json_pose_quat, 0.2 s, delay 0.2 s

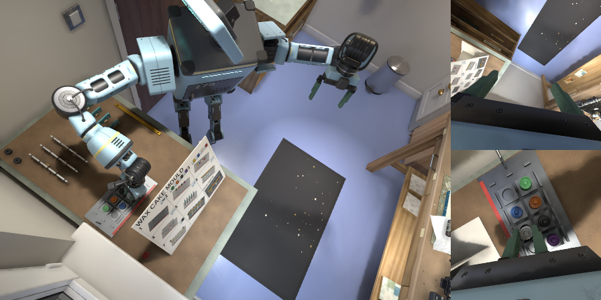R 454 -474 902, 14 -34 -93, -92 -38 0, 24. L 403 325 1279, 29 -17 -94, 51 86 0, 110. Base. Camera 746 -341 1974, -32 28 -90, 32 93 18
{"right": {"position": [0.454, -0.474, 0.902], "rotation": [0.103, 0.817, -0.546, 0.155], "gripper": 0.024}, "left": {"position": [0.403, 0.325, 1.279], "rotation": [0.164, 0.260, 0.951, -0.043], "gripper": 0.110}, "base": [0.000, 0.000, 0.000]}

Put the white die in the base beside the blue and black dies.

{"right": {"position": [0.455, -0.474, 0.899], "rotation": [0.100, 0.818, -0.544, 0.156], "gripper": 0.014}, "left": {"position": [0.402, 0.325, 1.279]}}
